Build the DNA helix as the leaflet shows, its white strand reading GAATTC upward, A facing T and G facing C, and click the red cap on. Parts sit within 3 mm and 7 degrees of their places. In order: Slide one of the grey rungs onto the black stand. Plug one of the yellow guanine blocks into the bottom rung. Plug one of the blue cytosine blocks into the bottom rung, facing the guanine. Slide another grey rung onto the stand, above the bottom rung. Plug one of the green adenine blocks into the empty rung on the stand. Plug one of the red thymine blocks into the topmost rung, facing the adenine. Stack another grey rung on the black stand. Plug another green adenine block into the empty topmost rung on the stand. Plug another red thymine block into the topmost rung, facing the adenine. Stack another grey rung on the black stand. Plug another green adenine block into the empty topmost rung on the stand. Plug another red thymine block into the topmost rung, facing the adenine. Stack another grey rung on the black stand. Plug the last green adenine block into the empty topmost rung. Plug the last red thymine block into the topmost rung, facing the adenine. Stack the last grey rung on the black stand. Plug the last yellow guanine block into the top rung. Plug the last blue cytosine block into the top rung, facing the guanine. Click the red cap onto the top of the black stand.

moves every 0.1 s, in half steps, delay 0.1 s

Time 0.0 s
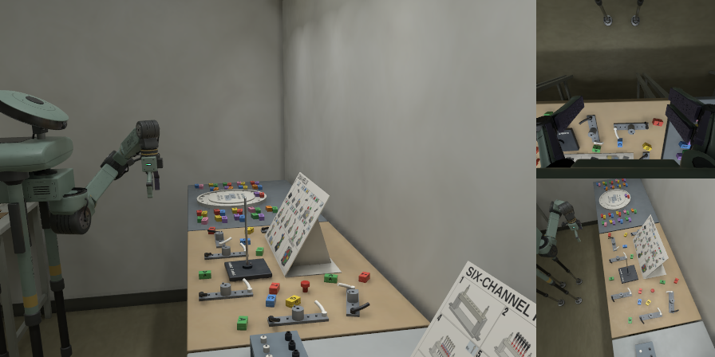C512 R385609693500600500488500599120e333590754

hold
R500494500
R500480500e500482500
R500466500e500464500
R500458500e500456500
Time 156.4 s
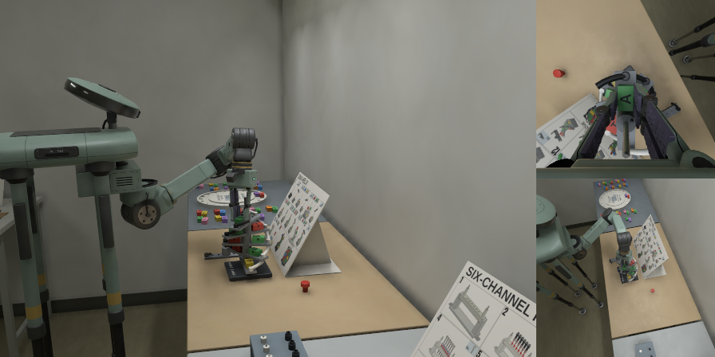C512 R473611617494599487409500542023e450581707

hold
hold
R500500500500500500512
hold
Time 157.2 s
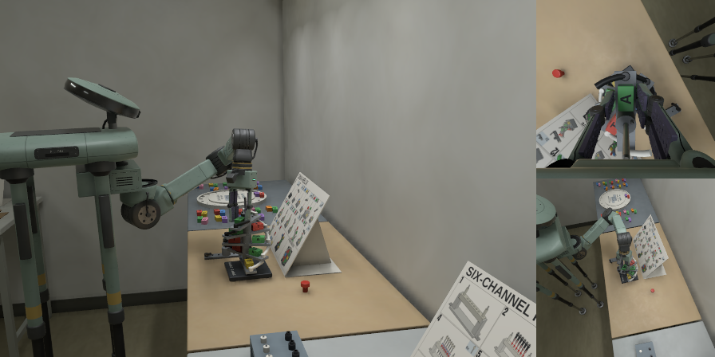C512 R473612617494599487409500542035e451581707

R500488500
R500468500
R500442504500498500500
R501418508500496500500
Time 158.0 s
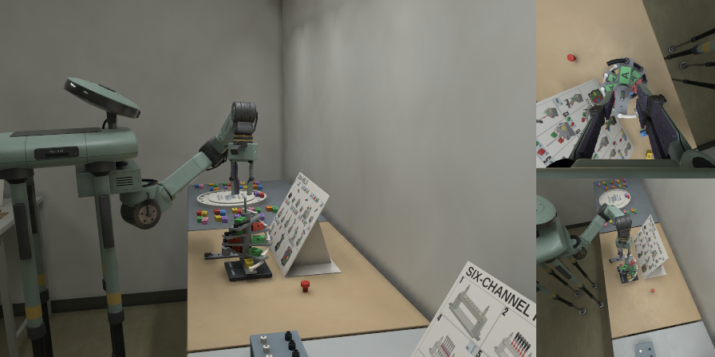C512 R475590627497599485403500525035e445572707

R529500617498448500500
R530514621500450500500
R529520617500454500500
R532526619500458502500
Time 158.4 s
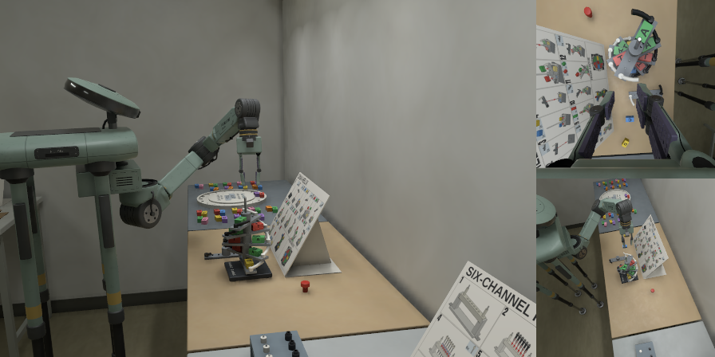C512 R481590653502599484401500488035e432574722

R531528617500464500500
R532530619502466500500
R532530619502470500500
R533532617500474500500
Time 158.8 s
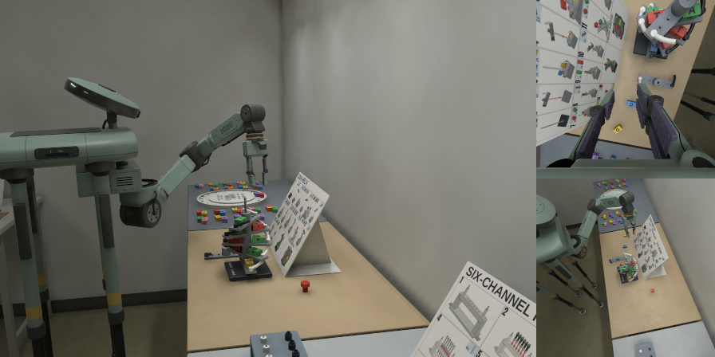C512 R487596679506599485408500462035e421579733

R535534615500474500500
R537534613502476500500
R541536614502476500500
R545538614502474498500
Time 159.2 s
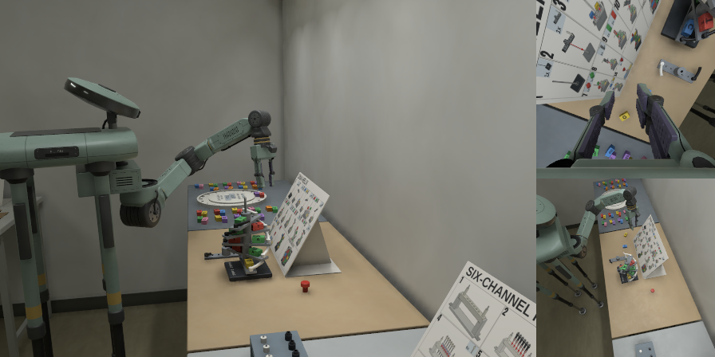C512 R495603704509599485416499445035e415585739

R553540611502472498500
R558540602502468500500
R569542591502462500500
R581542579502452498500
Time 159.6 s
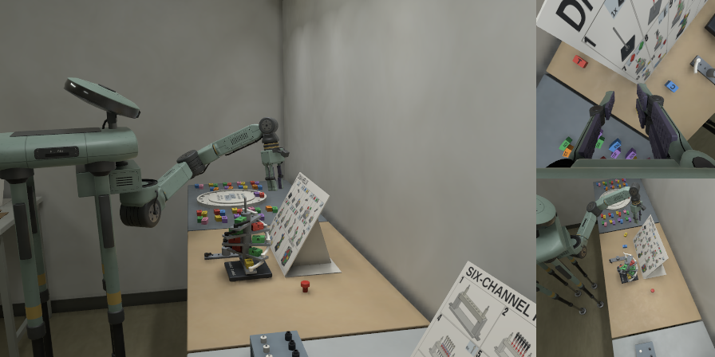C512 R506612727511599488431499427035e416589740

R594544562502444500500
R601544541504434500500
R603548519504432500500
R601556503504430498500
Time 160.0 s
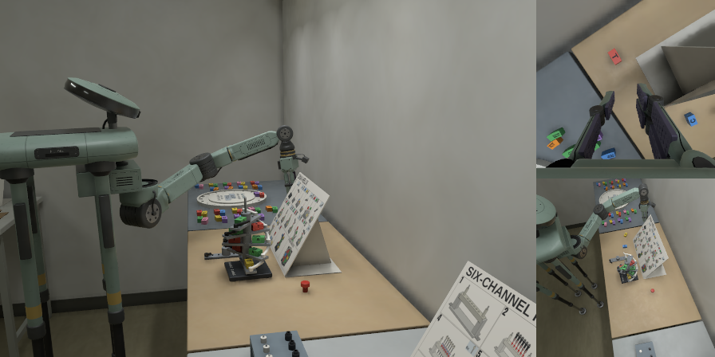C512 R525622740514599494469499405035e430591733

R590566492502438498500
R573576486502450498500
R549572486502466498500
R525560489502482498500
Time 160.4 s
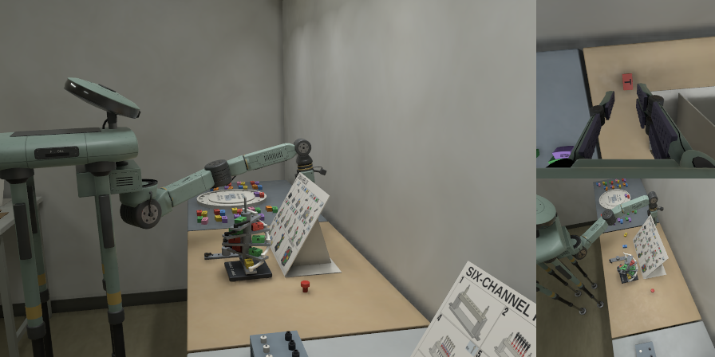C512 R542637739515599501510499400035e446596721

R509538493
hold
R504502498
hold
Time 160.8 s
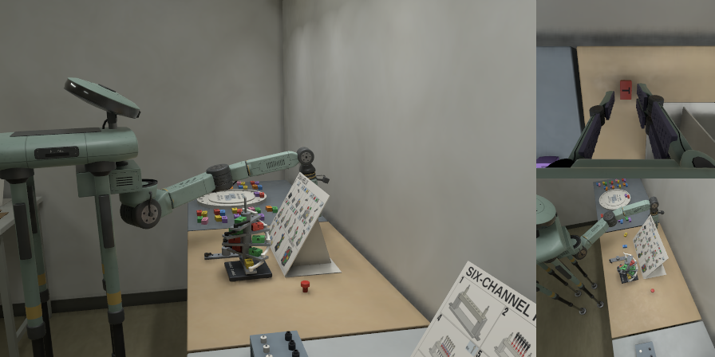C512 R544644739516599502515500401035e447600722

hold
R500520500
R500538500
R500546500
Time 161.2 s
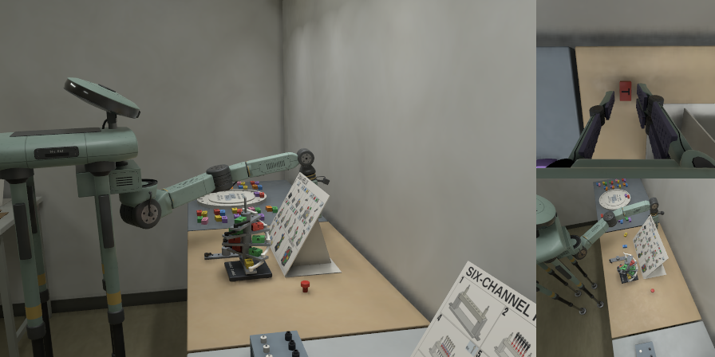C512 R544646739516599502515500401035e447601722

R500540500502500500500
R500534498
R500526498
R500518500
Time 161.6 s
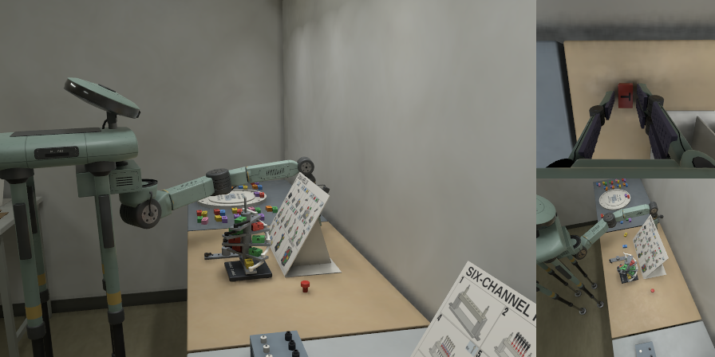C512 R544655738516599503515501401035e446605724

R500510502
R500506500
R500502500
hold
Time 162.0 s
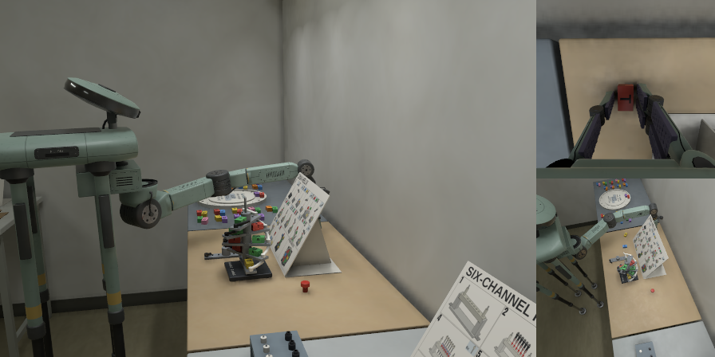C512 R544657738516599503515501401035e445607725

R500498500500500500465
R500500500
R500500500
hold
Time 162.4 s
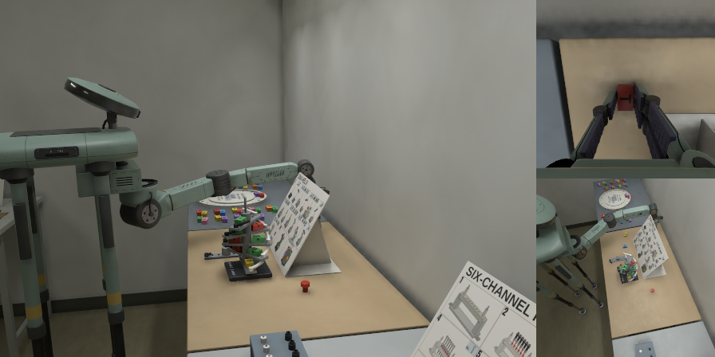C512 R544657738516599503515501401025e445607725

hold
hold
hold
hold
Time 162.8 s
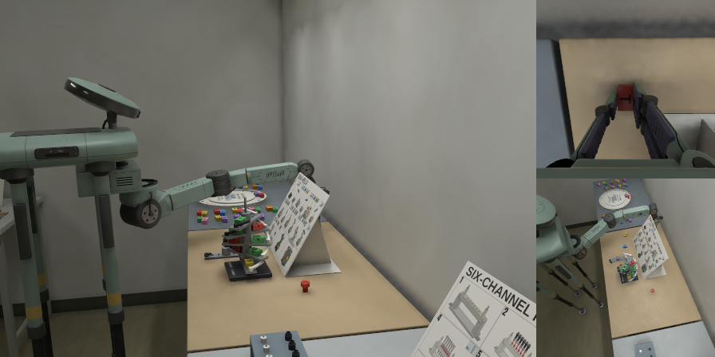C512 R544657738516599503515501401023e445607725

R500498500
R500482500
R500466500
R500450500
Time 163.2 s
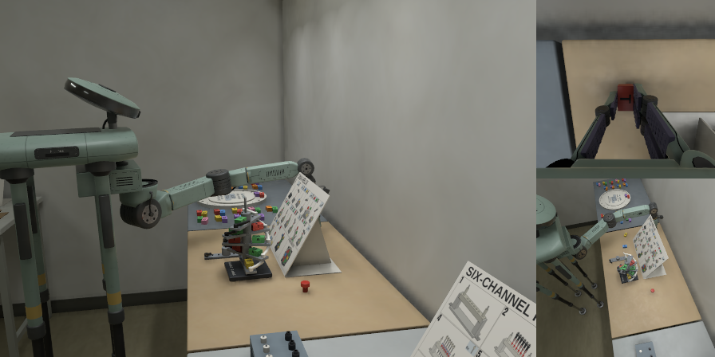C512 R544654739516599503515501401023e445606724

R500446498
R500464498
R500488500
hold
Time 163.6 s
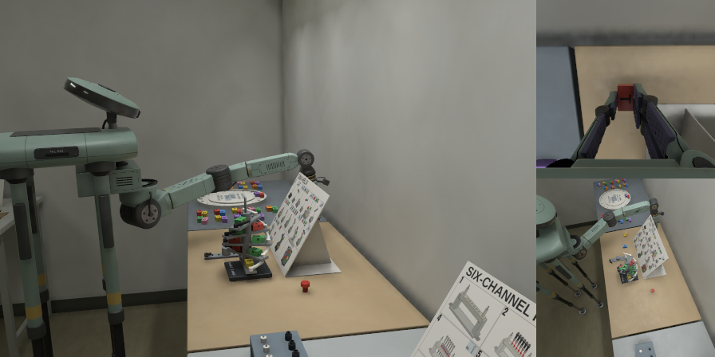C512 R544645738516599503515501401023e446601722

hold
R484488504500502502500
R465474508498504504500
R439458513499506506500
R419450511499508508500
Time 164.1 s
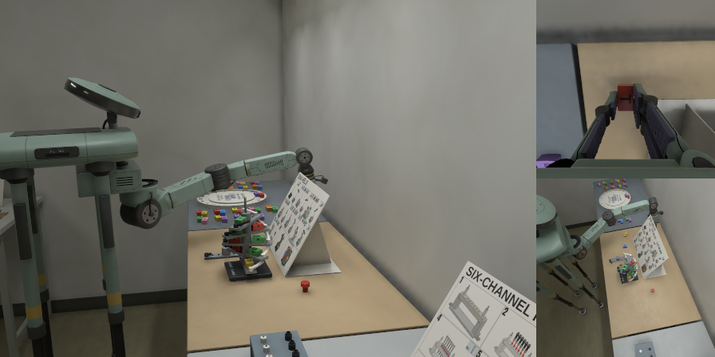C512 R540643739514599503513501401023e444600724

R404440503497508510500
R394436492497504510500
R395434476497500510500
R401436459497496510500
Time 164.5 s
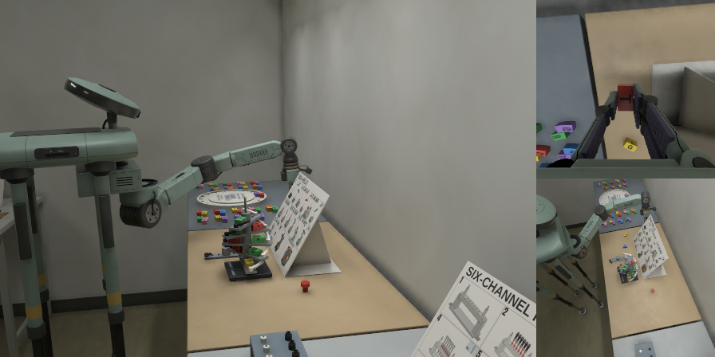C512 R521631740509600502509501400023e428593735

R410440438497490508500
R421442420499482506500
R433448407498478504500
R444456398498474504500
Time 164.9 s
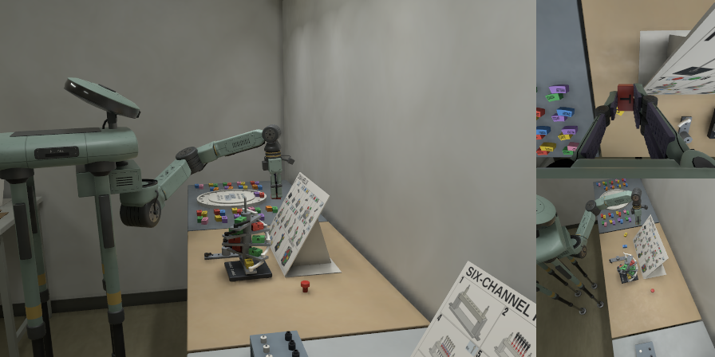C512 R500616725505600502518501402023e412582739

R453462391498472502500
R459464386498470500500
R464466381498466498500e503460477
R470470377500464498500e521472475
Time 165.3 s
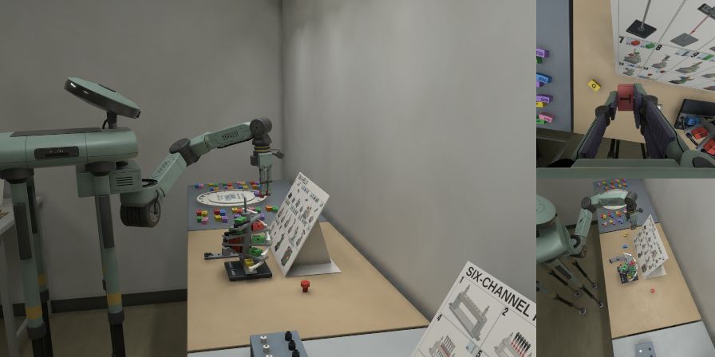C512 R491609704504600502535501406023e409576736

R474476376502464496500e535480472
R478478378502462496500e549488468
R480478373502460496500e566496460
R482482377504460496500e567488450
